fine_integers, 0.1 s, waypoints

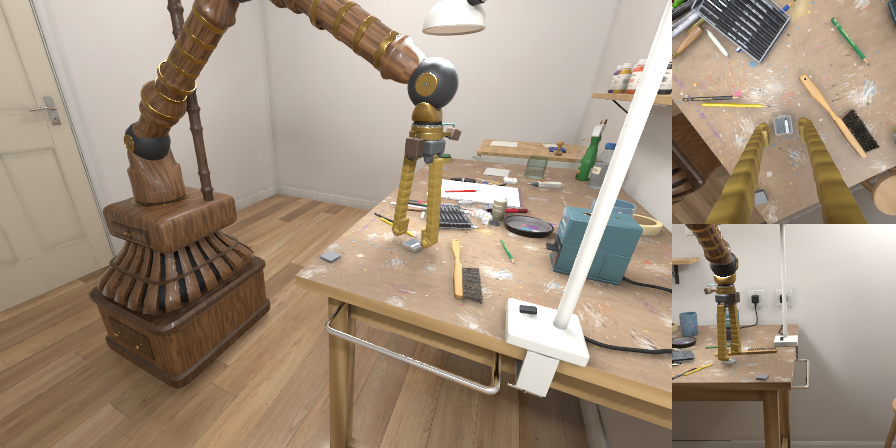R 70 1036 42, 0 -1 -100, 38 92 -1, 60. Camera 741 1179 352, -81 -43 -40, -47 88 0
6990,103567,4248,6143,30780,-137,5995

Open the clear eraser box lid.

7053,103577,4357,6254,30800,-76,5995
